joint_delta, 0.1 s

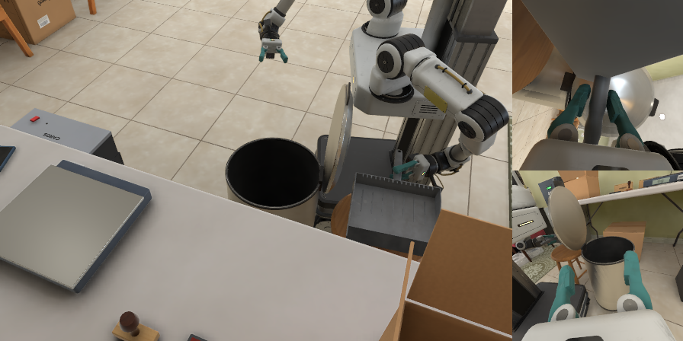R joints 42 70 35 95 -141 -76 -150, 426 -81 689, -19 98 -7, 97 20 11, 72. L joints 126 89 -25 113 -110 -107 66, 13 326 569, 91 42 -1, -2 6 100, 21. Torso joints 425. Camera 334 1188 1457, 8 -68 -73, -99 -12 0

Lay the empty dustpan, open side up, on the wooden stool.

R500498501501501501501500 L500498498503496496494479 T481
